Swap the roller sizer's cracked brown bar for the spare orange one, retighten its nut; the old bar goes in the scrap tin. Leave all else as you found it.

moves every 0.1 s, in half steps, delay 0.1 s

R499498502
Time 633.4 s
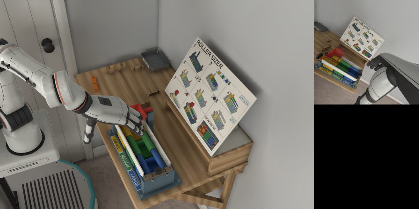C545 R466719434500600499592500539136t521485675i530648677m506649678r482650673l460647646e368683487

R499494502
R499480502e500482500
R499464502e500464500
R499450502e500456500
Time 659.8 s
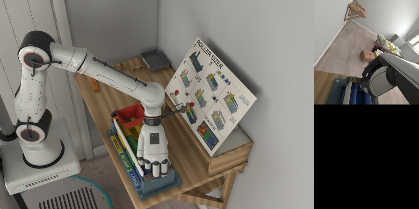C545 R507778439499600500515500401019t522546676i533588678m508586677r486559581l469559573e409665471

R497498497501412498500t499513496i499494498m500495498r500501499
R499498497500448496500t500504499i500498500m500499500r500500501
R499498497500490496500t500499500i500501500m500501500r500499501l500500501
R501496498501540498500t500499500i500501500m500502500
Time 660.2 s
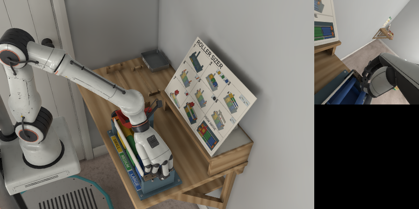C545 R506778439500600500562500422020t523545677i534588678m508586677r486559580l469559572e393663470

R501496498500578500500t500498500i500502500m500502500
R503498499500598500500t500499500i500502500m500502500
R504500500500606500500t500495500i500506500m500506500r500499503l501499502
R504502502499610502500t499494500m501506500l501498504
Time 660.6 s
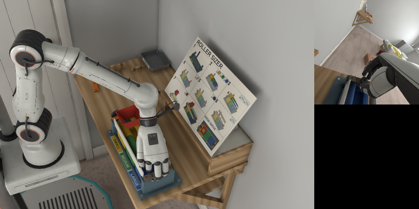C545 R506777439501600500510500400026t522542677i534591678m508589677r486559581l468559573e403664470

R502502501498610504500m501505501r500499508l502496505
R502502501501612503500t500498500r500499505l501497505
R500502500501612503500m500501500l501498504
R500500500501612503500r500500503
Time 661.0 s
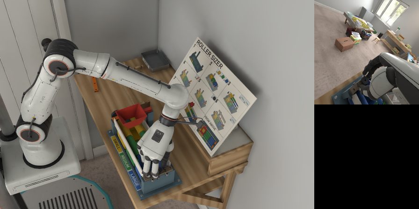C545 R507777439501600499434500424037t522537677i534595678m509595678r486557588l470555579e426672470

R500502500502612501500m500501500l501500503
R499502497502612501500r500500503
R499502497504612502500t500502500i500499500m500499500r500500504l500501503
R498500499503612499500t500508500i500493500m500493500
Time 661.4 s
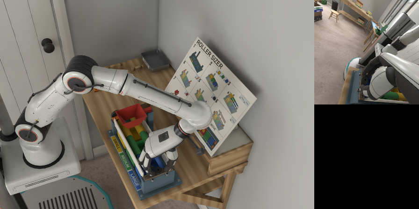C545 R507777438500600498400500498037t522537677i534595678m509596678r486557591l470555583e442682463

R498500499503610499500t500508500i500492500
R498498499503580499500t500506498i499497499m500497499r500500499l501500500
R498498499503538499500t500502500i500498500m500499500r499500500l501500500
R499498502503484499500t499503500i500499500r499500500
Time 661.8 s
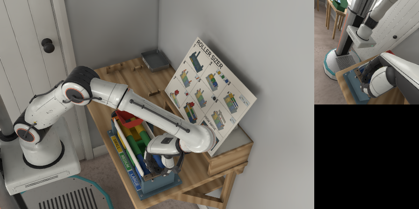C545 R507778438499600499420500560024t522545676i533590678m509591678r486557593l470555584e443685453

R499498502503430499500t499501501i500501500m500499500r500500501
R500500504503400499500i500499500m500498499
R498498504500392500500t500507498i499495499m500495498r500500498l500500499
R497498503498390499500t501514495i499490497m500493497r500500496l501500496
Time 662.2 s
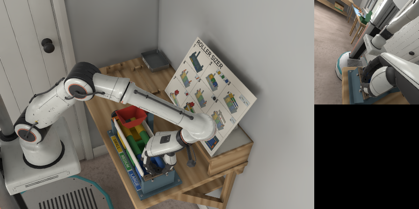C545 R507778438500600501401500512023t521545677i534590678m509590678r486557594l470555584e444685458

R497498501498388499500t502517494i499490497m500491497r500500496
R497496501497388501500r500500496l501501496
R497496501497390501500t501517495r500500496l501501496
R498496499498390499500r500501496
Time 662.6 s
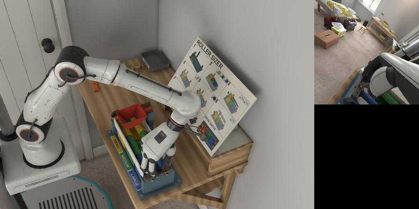C545 R507778439500600500425500434019t522547676i534587677m509588677r486557589l470556580e435677468

R496496498498392499500i498493498r500501496l500501497
R496496498498392499500r500501496l500501497
R496498498501394498500
R496498498501398498500r500501496l500501497
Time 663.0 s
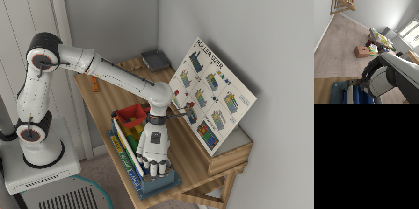C545 R507778439499600500497500400019t521546676i534586677m509587677r486558584l470558575e415667471

R496498498501402498500
R497498497502418496500
R497498497500454496500r499502499l500501499
hold
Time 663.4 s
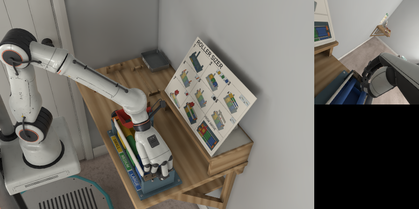C545 R506778439499600500559500420019t522546676i534586678m509587677r486558581l469559573e395663470

hold
R501496498501500498500t500516495i499494498r500502499
R501496498502502501500t500507498i500497499m500497499r500501500
R501496498502536501500t500499500i500501500m500501500r500499500
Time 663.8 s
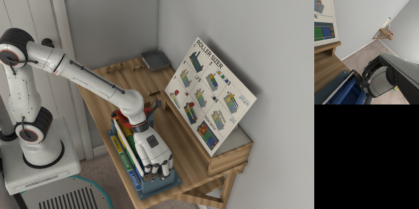C545 R506778439500600500562499421019t522547676i534587678m509587677r486561580l469559572e392663470

R501494498500576500500
R503496499498596499500t500499500i499502500m500502500
R502498501497602501500t501499500i500502500m500502500
R502500501499606502500t501498500i500504500m500504500
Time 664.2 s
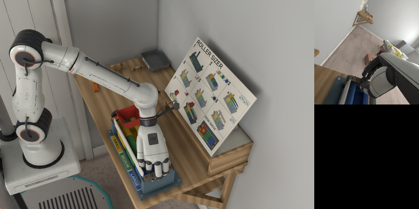C545 R507777439502600500511500401025t521543677i534589678m509589677r486559580l469559572e403664471

R502502501501608503500t500494499i500506500m500506500r500499506l501498505
R500502500501612503500t499495500r500499505l500498504
R500502500501612503500r500498510l501497508
R501502498501610503500r500499507l500499505
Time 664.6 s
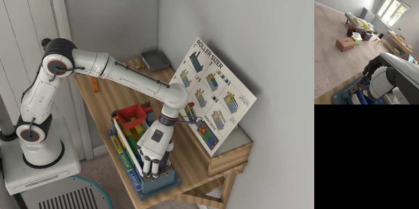C545 R507777439502600499435500424036t522538676i534595678m509595677r486558585l469557576e426672470

R500502500503610503500r500499506l500500504
R498502499504610502500r500500503l501500502
R499502497502610501500t500501500r500500503l501499504
R499502497502610501500t500507500i500495500m500495500l501499503
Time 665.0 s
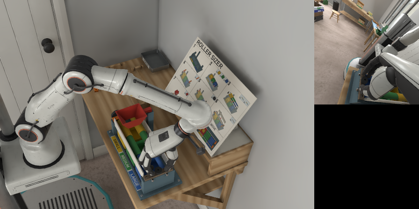C545 R507777439500600499400500495036t522537677i534595678m509595678r486557593l469556582e442682463

R498500499503612499500t500511500i500489500m500489500
R496500498503586499500t500504499i500499500m500499500r500500499
R496498498503542499500t500507498i499498499m500499499r500500496l500501497
R499498502503486497500t502513496i499496498m500496497l501501496
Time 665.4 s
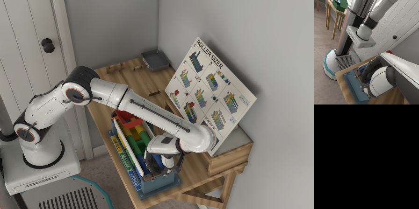C545 R507778438499600499420499560025t521544676i534590678m509591678r486557594l470555584e443685453

R498498504503434497500t502515495i499493498m500493497r500500496
R498498504501404498500t501515496i499492498m500493498r500500496l501501496
R497498503500392500500r500500496
R497498503497388501500t500514496r500501496l501501497
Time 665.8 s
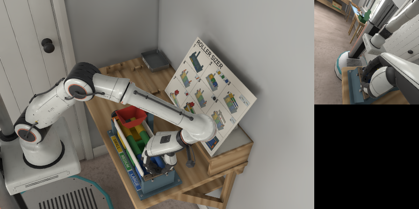C545 R507778439501600501401500514021t523547676i533589677m509589677r486557588l470557579e444685458

R497498501497388501500t500515495r500501496l500501497
R497498501497388501500r500501496l500501497
R496498500498388499500
R496498500498390499500r499501497l500501497
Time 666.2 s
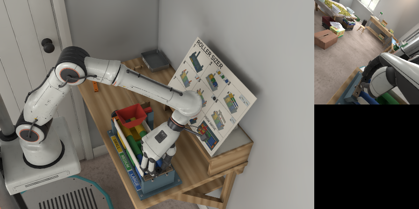C545 R507778439500600500423500436020t521547676i533588677m509589677r486558583l470558575e435677468

R496498498500390500500
R496498498500392500500t501516495r499502498
R496498498499394497500
R496500498499398497500
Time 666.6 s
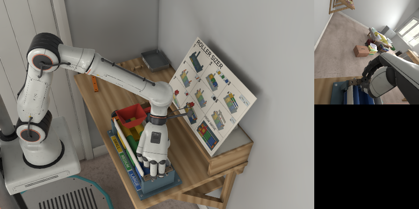C545 R507778439499600500495500400021t521546676i533588677m509588677r486559580l469559573e415667471

R497500497501402498500t501517495r500502499
R497498497501412498500t501512497i500496499m500496499r500501499
R497498497502446496500t500503499i500499500m500499500
R499498497502488496500t500499500i500501500m500501500r500499500
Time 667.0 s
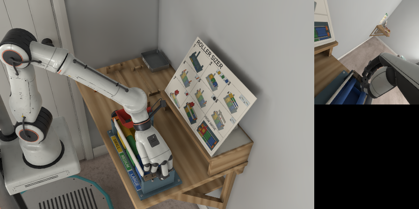C545 R506777439499600500560500420021t522546676i534588677m509588677r486561580l469559573e395663470

R501498498501540498500t499499500i500501500m500502500
R501498498498578499500t499499500i500502500m500502500
R503498499498598499500t500498500i500503500m500503500
R503498499500606500500t500497500m500503500
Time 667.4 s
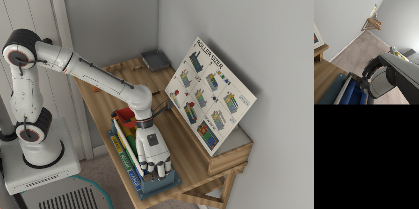C545 R506777439501600500529500404026t521543676i534590677m509590677r486560580l469559573e398663470

R502500501499608502500t500497500
R502502501500610504500
R502502501501610503500i500501500m500501500r500499502l500499502
R502502501501612503500t500498500i500502500m500502500
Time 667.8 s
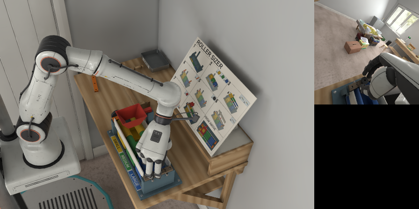C545 R507777439501600499451500413031t521540676i534592677m509593677r486560580l469559573e421669471

R500502500501610503500i500502500r500498508l501497507
R501502498502612501500i500502501m500501501r500499506l501498505
R499500497502612501500t501499501m500501501
R498500499502612501500m500500501r500500507l501499506
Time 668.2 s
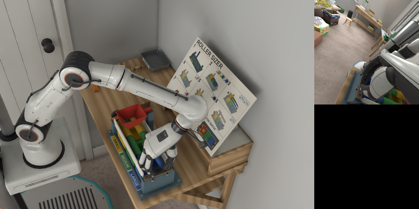C545 R507777439501600498403500477035t521538676i534595678m509595678r486558587l469556579e439680465

R498500499502610501500t500506500i500494500m500494500
R499500497503610499500t500511500m500489500
R498500499503580499500t500505500i500494500m500494500
R496498498503540499500t500504500i500499500m500500499
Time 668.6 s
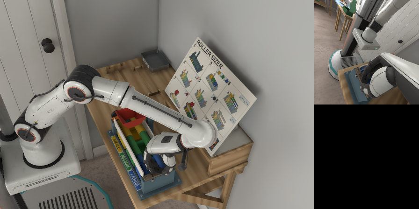C545 R507778438499600498415500553023t521545677i534590678m509589679r486557594l470555585e444685455

R497498501503484497500t500503499i500497499m500496498r500500499
R499498502503430497500t501511497i499494498m499493498r500500496l500501497
R499498502501400498500t501513496i499492498m499491498l501500496
R499498502500392500500t501515496m500492497r500500496l501501496
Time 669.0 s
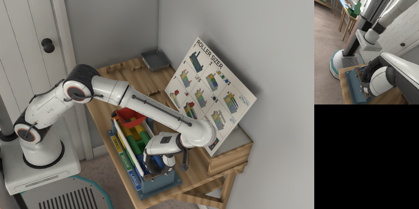C545 R507778438500600500405500531020t522547676i534589678m509588678r486557591l470556583e444685455

R499498502497388501500t501516495i499492498m500491497r500500496l501501496
R499498502497388501500t501517494m500491496r500500496
R497498501497388501500r500501496l500501497
R498498499498390499500r500501496l500501497
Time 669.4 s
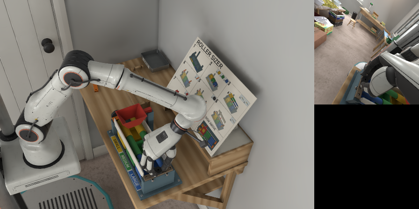C545 R507778439500600501413500451018t522547676i534587678m509587678r486557586l470557578e438679466

R498498499498390499500
R498498499498392499500t501517495m500492497r499501496l500501497
R498498499501392498500
R498498499501394498500
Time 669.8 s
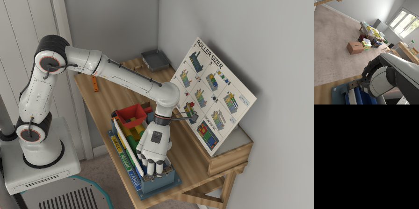C545 R507778439499600500477500403018t522547676i534586678m508587677r486559582l470558574e420669471

R498498499499396497500r500502498l500501498
R498498499499404497500
R498498499502418496500
R499498497502454496500
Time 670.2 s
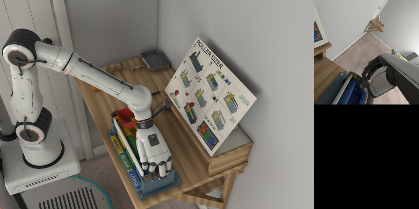C545 R506778439499600499550500413018t522547676i534587678m508587678r486560580l469559572e398663470

R499498497502486496500
R501498498501500498500t500516495r499501499
Rt499512497i498496499m500495499
Rt499508498i499497499m500497499
R500498500500498500500t500502500i500499500m500499500r501500500
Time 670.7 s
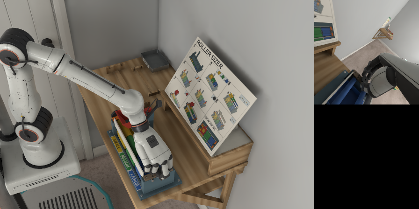C545 R506778439500600500561500421019t522547676i534587678m509587678r485561579l469559572e392663470

R500498500500506500500t501500500i501500500m500501500
R500498500500544500500t501499500i500501500
R502496501500580500500t500499499i500502499m500502499
R502498501499598502500t500498499i500503499m500503499
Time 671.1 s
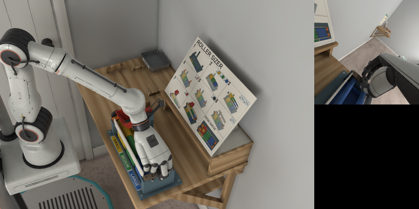C545 R506777439501600500550500414022t522544677i535588678m508588678r487561579l469559572e395663470

R503500499499604502500t500494500i500507500m500507500r499499502l500499502
R503500499499606502500t500493500r500495505l501497507
R502500501499610502500t500496500r500497509l500498505
R499502502501610503500t500499500i499501500r500499505l501497505
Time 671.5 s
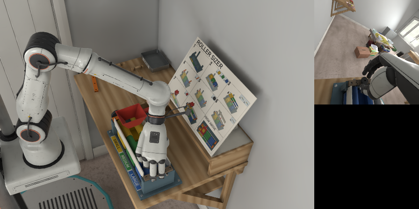C545 R507777439502600500477500403035t522539676i534595678m508594678r486559582l469558575e416667471

R500504500501610503500r500500503l501499506
R501502498501610503500r500500503
R500502500503610503500r500498504l500501504
R498500499502610501500r500500503l500500502
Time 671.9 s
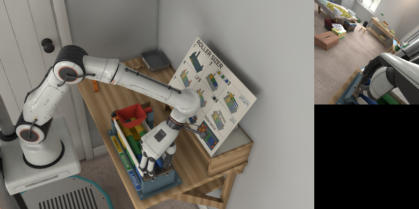C545 R507777439501600498413500451037t522537676i533596678m508595678r486557589l470555582e436678467

R499500497502610501500i500499500m500498500r499501504
R497500497503610499500t500506500i500493500m500493500
R497500497503608499500t500511500i500489500m500489500
R496498498503576499500t500501500i500499500m500499500
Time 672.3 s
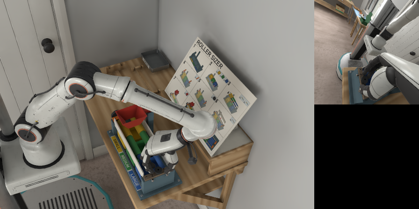C545 R507777439499600498405500530033t522539676i533594678m508593678r486557593l469555584e444685457

R497498501503536499500t500504499i500499499m500499499r500500498l501500499
R499500502503476497500t501510497i499497498m500495497r500500496l501501496
R499500502503426499500t501518495i499491497m500490496r500500496
R498498504500398500500t501515496i499492498r500500496l501501496
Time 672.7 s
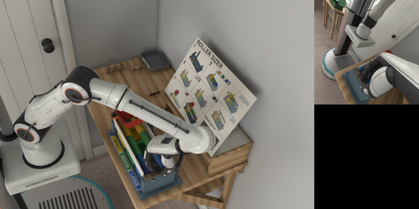C545 R507778438500600500416500554022t522545676i533589677m508589677r486557592l470556583e443685454

R498498504500390500500m500492497r500500496l501501497
R497498501498390499500r500501496l501501497
R497498501498388499500r500501496l500501497
R497498501497386501500r500501496l500501497
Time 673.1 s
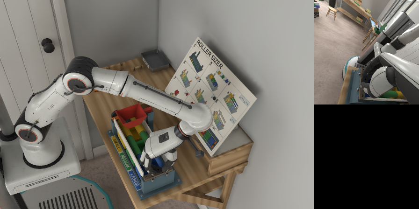C545 R507778439501600501402501480020t522546676i534588677m509588677r486558587l470557578e441682463

R497498501497388501500
R498498499498390499500r500501496l500501497
R496498498500392500500
R496498498500392500500
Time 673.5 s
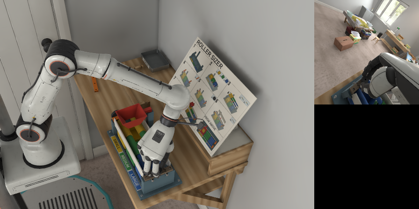C545 R507778439500600500450500413020t522546676i533588677m509588677r486558582l469559574e425671471

R498500499499396497500r499502498l500500499
R498500499500400496500
R498500499502402496500
R498500499501418498500t500509497i499497499m500496498
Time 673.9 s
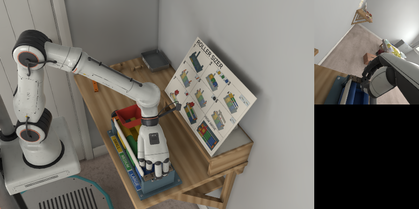C545 R506777439499600500527500404020t522546676i533587677m509587677r486560580l469559572e402664470

R499498497499454497500t500502500i500499500m500499500r500499500
R501498498501498498500t500499500i500501500m500501500
R501498498501550498500t500499500i500501500m500502500
R503498499501584498500t500498500i500502500m500502500
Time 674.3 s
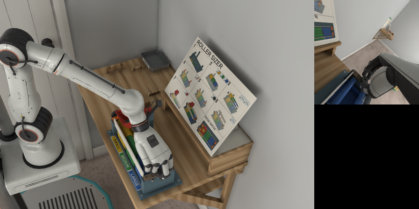C545 R506777439500600500560500420023t522544676i534589677m509588677r486559580l469559572e393663470

R504498502498600499500t500498500i500503500m500502500
R502498501497606501500t500496500i500503500m500503500
R502500501499608502500t500496500i500503500m500504500r500498503l501498505
R502502501501612503500t500497500i500503500m500504500r500498509l501498504
